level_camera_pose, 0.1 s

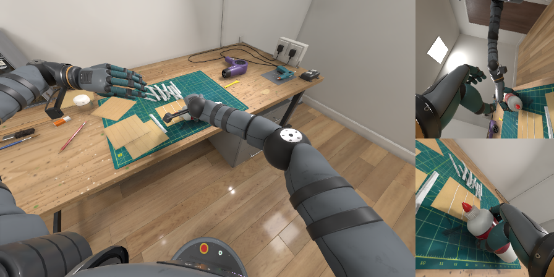R -62 422 496, 6 94 34, -33 -30 89, 50, tips 14 13 124, 21 78 126, 4 79 125, -12 81 122, -28 78 109. L -221 257 387, 69 60 41, -72 49 50, 70, tips 15 -4 124, 21 -89 125, 4 -90 125, -13 -90 122, -28 -91 108. Camera 1210, 0 77 64, 100 0 0
R485606374506594534467470589050t500500500i500500500m500500500r500500500l500500500 L445564347569560541428549550070t500500500i500500500m500500500r500500500l500500500

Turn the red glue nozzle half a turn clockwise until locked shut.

R484607374509593535466470589035t499523496i500488498m500493499r500497499l500498500 L440564344569560540428555543070
